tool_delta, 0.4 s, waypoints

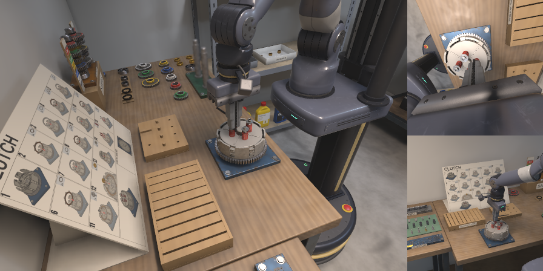R 46 350 481, 0 100 -1, -90 0 -44, 4. Base. Camera 1344, -5 63 78, 100 8 0

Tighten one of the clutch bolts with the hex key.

R501502503500500561496 B500500500
